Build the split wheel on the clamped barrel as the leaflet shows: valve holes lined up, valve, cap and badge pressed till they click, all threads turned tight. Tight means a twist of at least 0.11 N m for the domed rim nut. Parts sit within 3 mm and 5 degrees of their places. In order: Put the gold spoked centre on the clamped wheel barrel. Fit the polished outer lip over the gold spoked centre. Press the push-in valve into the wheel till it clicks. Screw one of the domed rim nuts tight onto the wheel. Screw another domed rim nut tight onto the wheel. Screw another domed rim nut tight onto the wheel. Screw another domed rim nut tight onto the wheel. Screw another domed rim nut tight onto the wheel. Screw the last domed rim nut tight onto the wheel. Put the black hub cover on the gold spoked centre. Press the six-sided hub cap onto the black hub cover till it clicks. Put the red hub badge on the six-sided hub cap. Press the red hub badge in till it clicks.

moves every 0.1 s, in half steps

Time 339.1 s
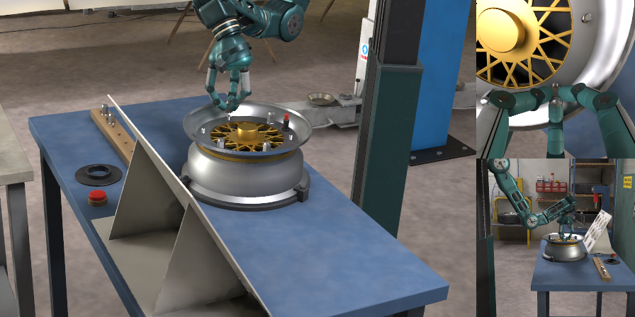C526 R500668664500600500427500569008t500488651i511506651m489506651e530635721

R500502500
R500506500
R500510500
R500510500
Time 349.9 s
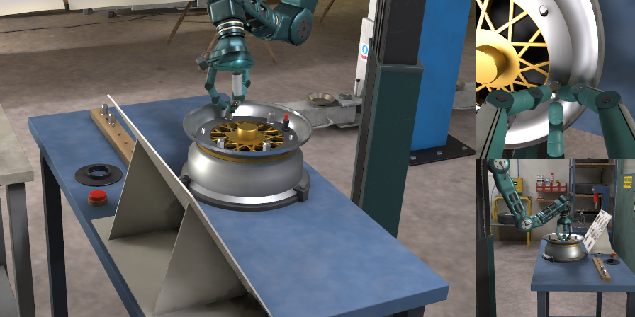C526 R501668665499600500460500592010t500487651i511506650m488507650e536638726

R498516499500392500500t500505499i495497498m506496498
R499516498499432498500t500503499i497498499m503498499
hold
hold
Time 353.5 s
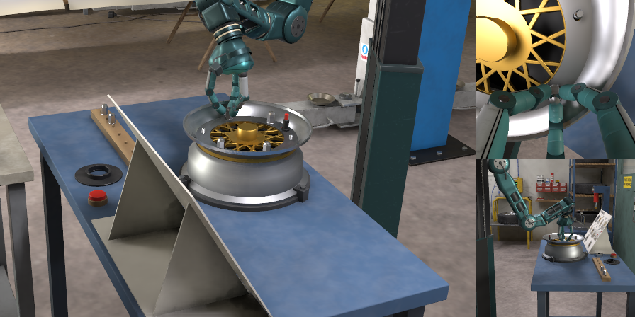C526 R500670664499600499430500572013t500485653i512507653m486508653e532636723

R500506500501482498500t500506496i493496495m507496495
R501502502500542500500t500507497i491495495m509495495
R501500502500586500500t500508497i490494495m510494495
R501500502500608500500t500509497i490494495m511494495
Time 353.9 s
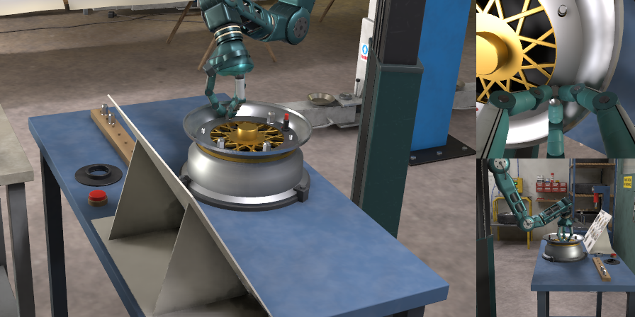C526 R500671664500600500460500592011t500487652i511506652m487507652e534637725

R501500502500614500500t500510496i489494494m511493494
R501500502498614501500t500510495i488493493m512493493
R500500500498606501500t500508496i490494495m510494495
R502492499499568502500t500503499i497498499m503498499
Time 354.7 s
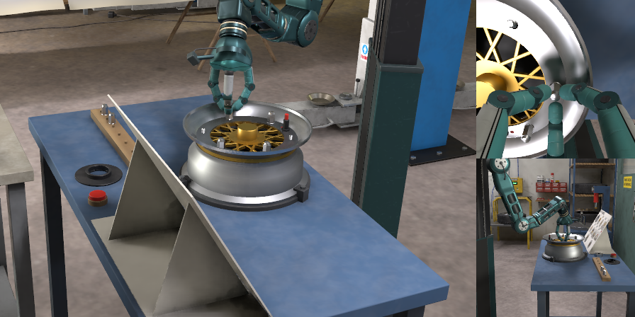C526 R501668665500600500500500600014t500485652i512507652m486508652e540640728

R498500501500386500500t500502500i499499500m502499500
R498510501500386500500t500505498i494496497m506497498
R498516499500394500500t500517492i479488487m520488488
R500514500500432500500t500499501i501501501m499501501
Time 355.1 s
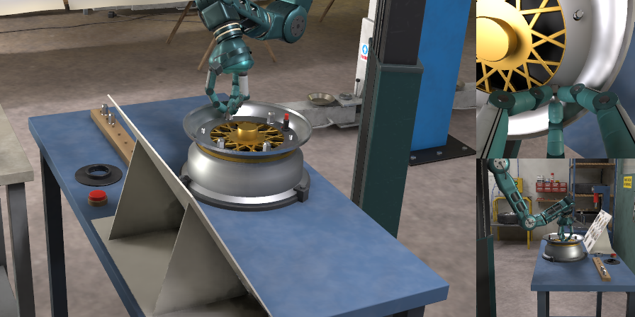C526 R500670664499600499430500572009t500487651i510506650m488507651e532636723

Rt500510496i488493494m513493493
R500512500t500521488i476486482m525485482
Rt500527482i468482473m532481473
Rt500525484i471483476m529483477
Rt500523486i473484479m527484479
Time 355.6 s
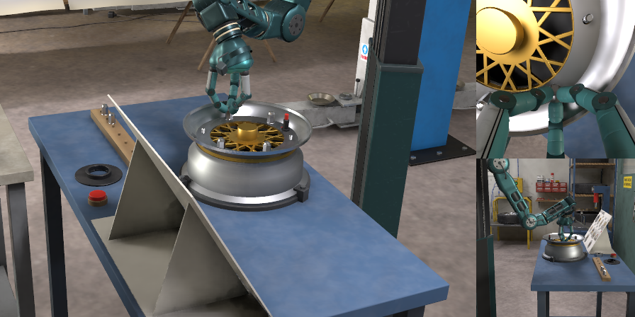C526 R500669664499600498427500568007t500488651i509505650m489506650e531635721

R500512500502510499500t500520488i476486482m525486482
R500512500502546499500t500517490i479488485m522487485
R500512500502586499500t500514493i483490489m518490489
R500512500501610498500t500510495i488493493m513492493
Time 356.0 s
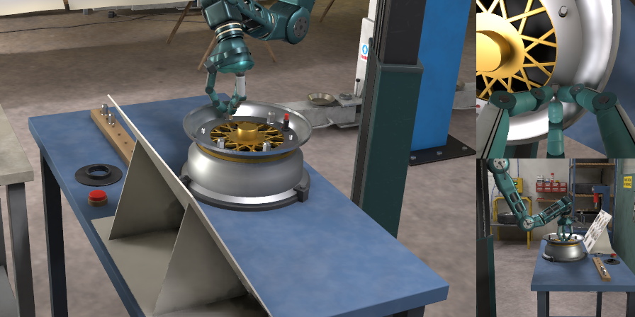C526 R500669664499600499459500591008t500488651i510506651m489506651e534637724

R500512500501616498500t500506497i493496496m508495496
R500512500500618500500t500503499i496498499m504498499
R500510500500610500500t500502499i497498499m503498499
R500504500498570501500t500501499i498499499m502499499
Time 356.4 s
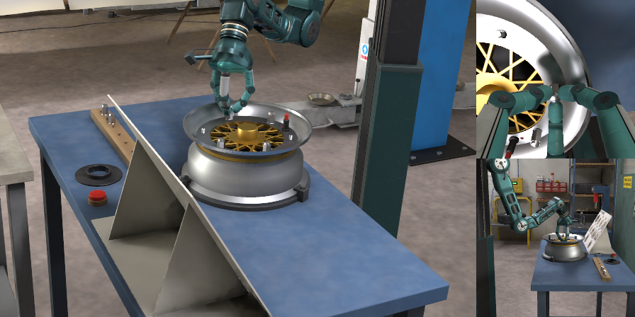C526 R500669665500600500533500594010t500486652i511506651m488507651e542640728

R499498498500522500500t500500499i499500500m500500499
R499496498501462502500i500500499
R499494498501418502500t500499500i501501500m499501500
R500496500500394500500t500497500i501501499m498501500
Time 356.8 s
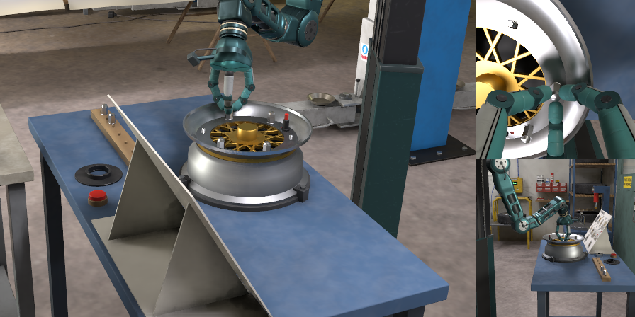C526 R501669665500600500500500600012t500486651i512507651m487507651e540640728

R498500501500386500500t500499502i502501501m499500502
R498510501500386500500t500502501i502501501m501499501
R498516499500394500500t500503501i502501501m502499501
R499512498499432498500t500505498i493496497m506496497
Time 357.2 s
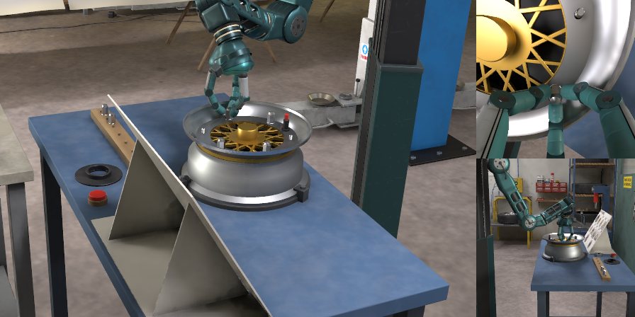C526 R501671664499600500430500572014t500486653i514508652m487508653e532636723

R500504500499482498500t500516490i479488486m520488486
R498502501500542500500t500525483i469482475m531482473
R498500501500586500500t500519488i476486482m526485480
R498498501500608500500t500516490i479488485m523487483
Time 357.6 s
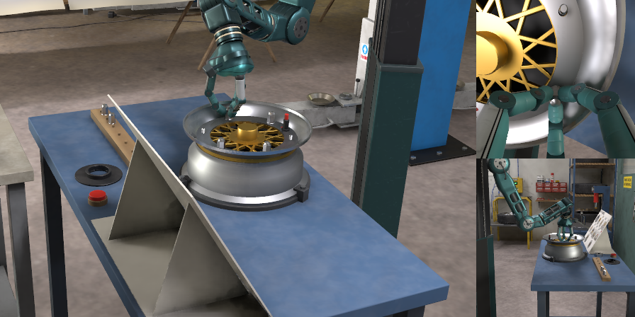C526 R501671664500600500460500592009t500488651i511506650m488507651e534637724

R500498500498614501500t500521487i474485480m528484478
R500498500499614502500t500524484i470483475m531482473
R500498500499606502500t500520488i475486481m527485480
R500490500498568501500t500507497i491495495m510494495
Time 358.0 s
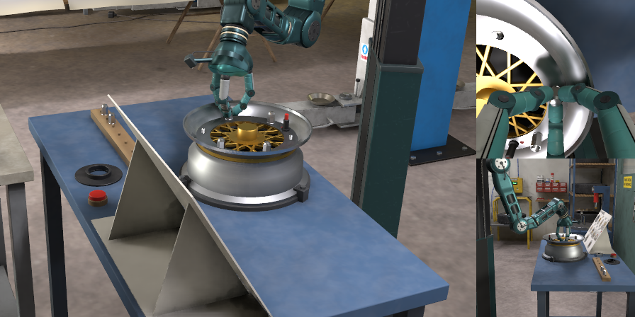C526 R500671665500600500535500594009t500488651i511506650m489507651e542641729

R500484500498518501500t500499500i501500500m499500500
R500482500500460500500t500499500i501501500m499501500
R500486500501414502500t500498499i501501499m499501499
R501496502502392499500t500497500i501501500m499501500
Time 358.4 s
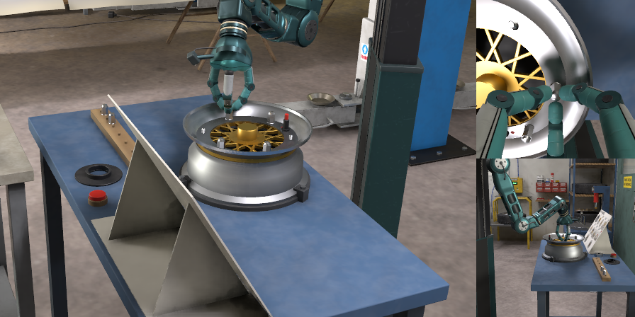C526 R501669665499600500500500600013t500486651i512507650m487508651e540640728

R500502500502386499500t500500502i501501502m500500501
R498510499500386500500i500500502m502499501
R500518500499394498500t500503501i498499501
R500514500499432498500t500505497i493496496m507496496
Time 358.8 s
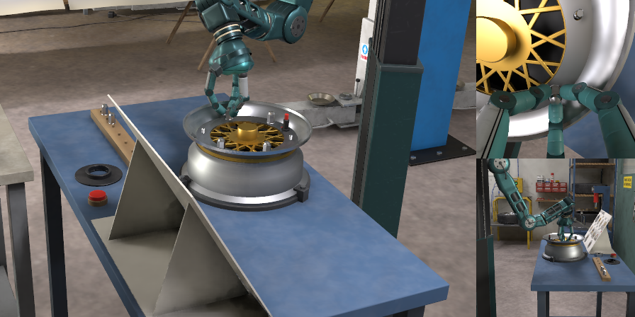C526 R501671664499600499431500572013t500486653i513507652m487508653e532636723

R500506500499482498500t500516491i481489488m520488487
R499502502502542499500t500522486i474485480m528484479
R499502502502586499500t500517490i479488485m524486484
R500500500500608500500t500515491i482490488m520488486
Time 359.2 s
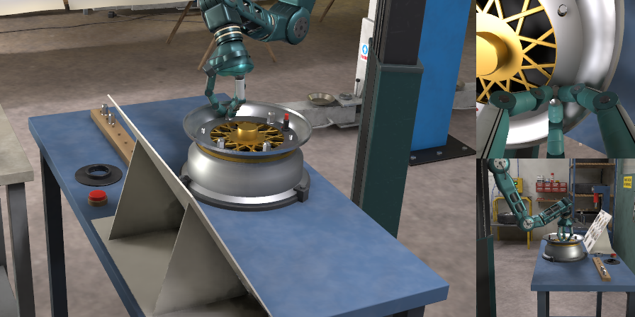C526 R500671664500600500460500592009t500487651i510506651m488507651e534637724

R501500502498614501500t500517490i479488486m523486484
R501500502498614501500t500520488i476486482m527484480
R500498500500606500500t500517491i480488486m522487485
R500492500501568502500t500506497i493496496m508495496
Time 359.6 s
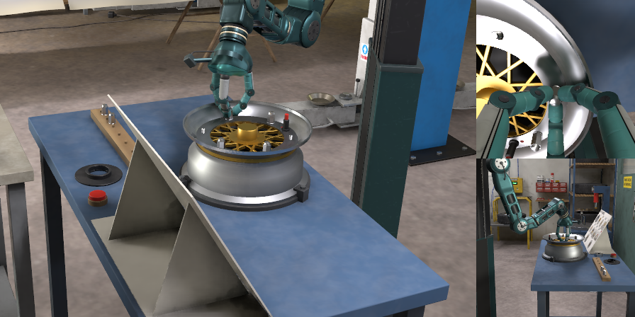C526 R500671665500600500535500594009t500487651i511506651m488507651e542640729

R500486500499518502500t500499500i501500500m499500500
R500484500498458501500t500499500i501501500m499501500
R500486500500414500500t500498499i501501499m499501499
R500494500500392500500t500498499i501501499m498501499
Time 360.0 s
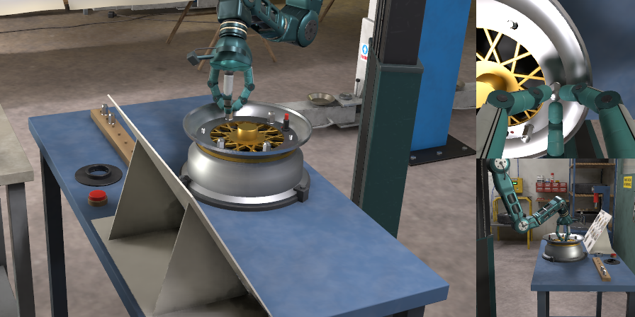C526 R501669665499600500500500600013t500485651i512507651m487508651e540640728

R500502500500386500500t500501502i500500502m501499501
R498512499500386500500t500501500i498499500m503498499
R499518498502394499500t500512495i485491492m516491491
R500514500502432499500t500499500i499499500m499500500
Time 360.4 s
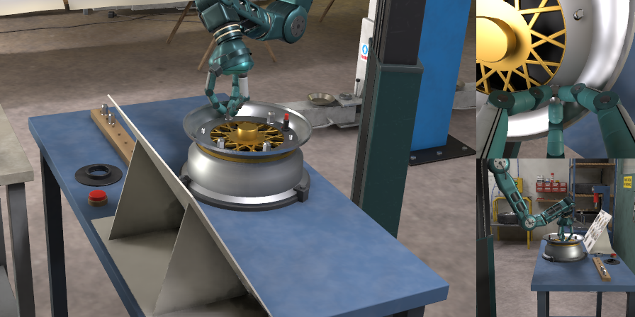C526 R500670664499600500431500572010t500487651i511506651m488507651e532636723

Rt500509497i490494495m511494495
Rt500519490i478487485m524486484
Rt500530480i466481470m535480470
Rt500527482i469482473m533481473
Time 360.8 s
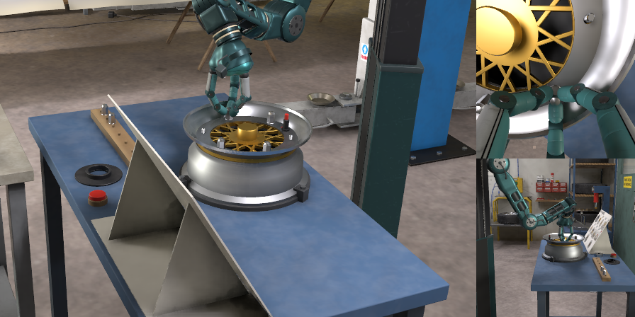C526 R500671664499600500427500568008t500488651i510506651m488507651e531635721

Rt500525484i471483476m530483476
R500504500500510500500t500523486i473484479m528484479
R500504500500546500500t500522486i474485479
R501504502500586500500i474485480m527484480
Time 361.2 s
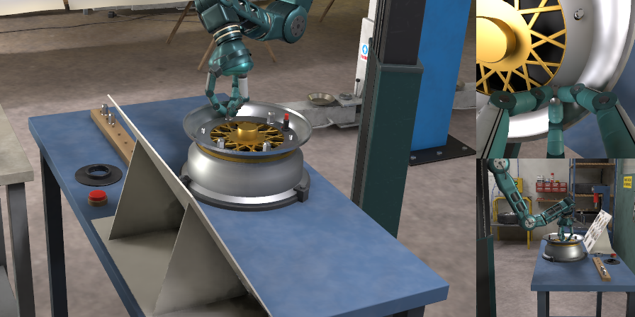C526 R500671664499600500442500582009t500487651i510506651m488507651e532636723

R501504502500610500500t500522487
R500504500500616500500
R500504500500616500500
R500502500498608501500t500517491i480489486m521488486
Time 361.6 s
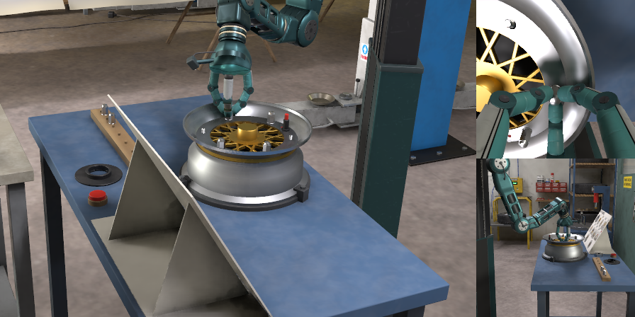C526 R500671665500600500518500598009t500487651i510506651m488507651e540640728

R500496500498572501500t500506497i493496496m508496496
R499490498498522501500t500499500i501500500m499500500
R499488498500462500500
R500488500501416502500t500499499i501500499m499501499
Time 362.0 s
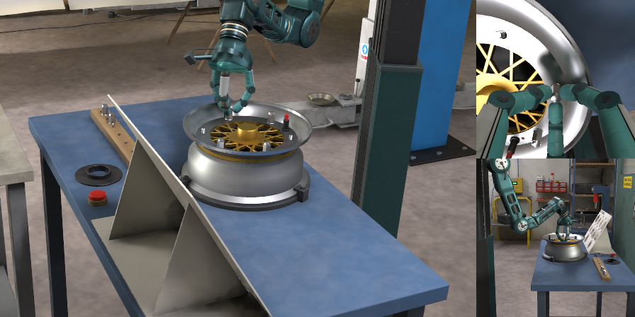C526 R500669664500600500519500598012t500486652i512507651m487508651e542640729

R501494502501392502500t500498499i501500499m499501499
R500500500500386500500t500501501i500500501m500500501
R498510499499386498500i499500502m501499502
R498516499499394498500
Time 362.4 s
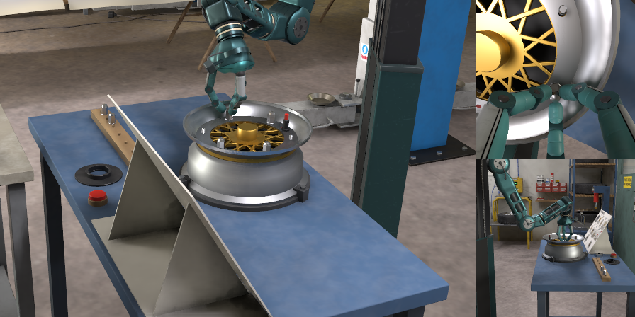C526 R500670664499600500442500582013t500486653i512507652m486508653e534637724

R500514500500434500500t500500499i500500499m500500499
R500506500500482500500t500506496i493496495m507496495
R500502500500542500500t500507497i492495495m509495495
R499500502500586500500t500509497i490494495m510494495
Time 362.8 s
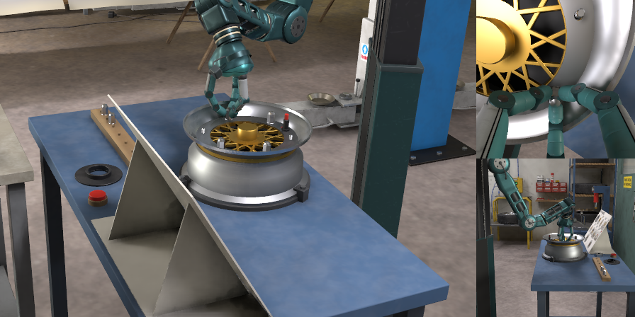C526 R500671664499600500443500582011t500487652i511506651m487507651e532636723

R501500502500608500500t500509497m511494495
R500500500500612500500t500510495i489494494m511493494
R500500500498614501500t500510495i488493494m512493494
R500498500498608501500t500508496i490494495m510494495
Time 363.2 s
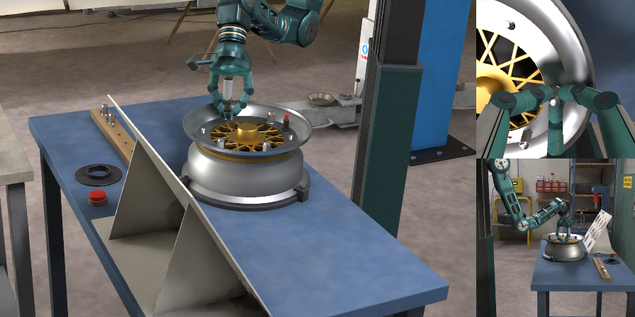C526 R500671665500600500519500598010t500487652i511506651m487507652e540640728

R500492500498568501500t500502499i497498498m503498498
R502486499501518502500t500499500i501500500m499500500
R500484500501460502500t500499500i501501500m499501500
R500490500500414500500t500498500i501501500m498501500
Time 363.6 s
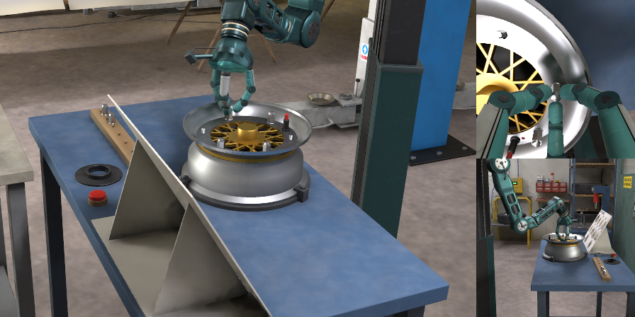C526 R500669664499600500519500598013t500486652i512507652m486508652e542640729

R500496500500392500500t500497500i502501499m498501500
R498500501500386500500t500502500i499499500m502499500
R498510501500386500500t500506498i493496497m507496497
R499518498499394498500t500518491i479488487m521488487
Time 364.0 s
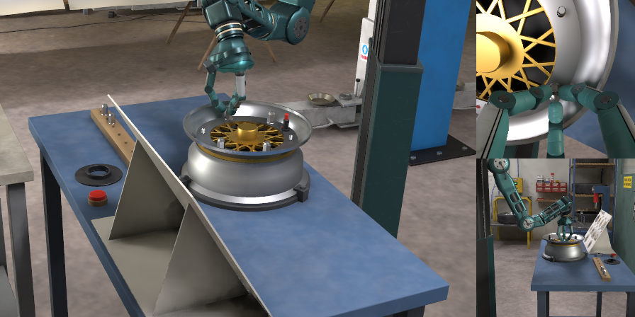C526 R500670664499600499443500582010t500487652i510506651m488507651e534637724

R500514500501432498500t500499500i500500501m499501501
R501512502501482498500t500510495i489494494m513493493
R500512500502542499500t500520488i477487483m525485482
R501512502502586499500t500527483i469482474m533481473
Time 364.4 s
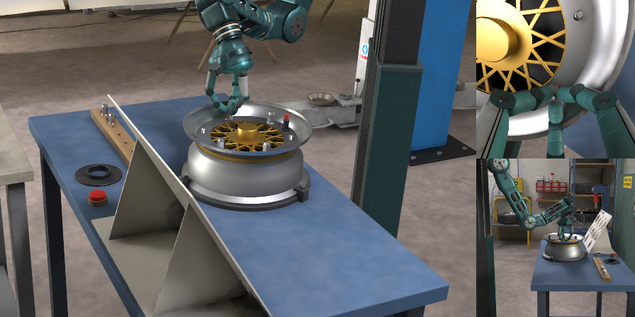C526 R500670664499600499442500582007t500488651i509505650m488507651e532636723

R501512502502610499500i471483476m531482475
R501512502501616498500t500522487i474485480m528484479
R501514502499618498500t500519489i478487484m524486483
R500514500500610500500i478487483
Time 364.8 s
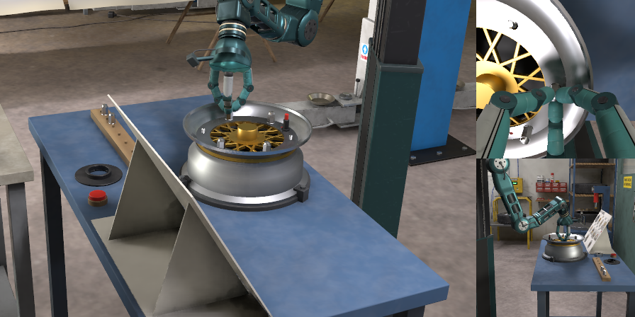C526 R500669665500600500518500598004t500489650i508504650m490506650e540640728

R502508499500570500500t500513493i484491489m517490489
R502502499500520500500t500500499i498499498m504498498
R502498499500462500500t500491501i509505502m493504502
R500496500500418500500t500490502i511506503m491505503
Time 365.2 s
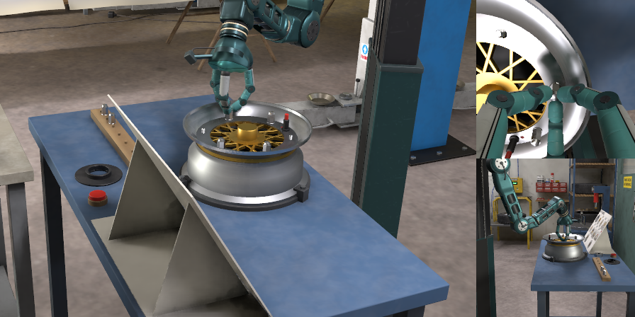C526 R501669665500600500519500598012t500484651i512507650m488507650e541640728

R500498500498394501500t500491502i511506503m490506503
R498500499498388501500t500501501i501500502m500500502
R498510499500386500500t500505500m504498500
R498516499500394500500i495497500
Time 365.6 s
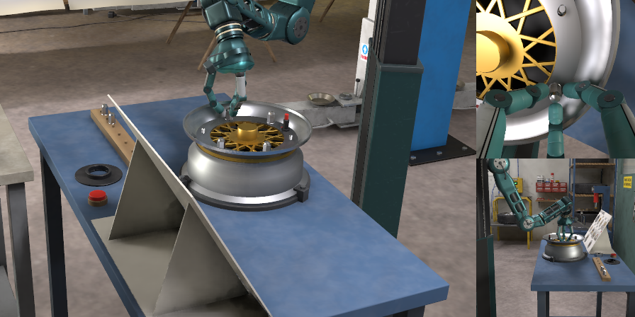C526 R500670665499600500443500582019t500483652i516509653m485509653e534637724

R499512498500432500500t500505500i495497499m505497499
R500504500t500508496i489494494m511494494
Rt500517491i478487486m522487486
Rt500517490i479488485m523487484
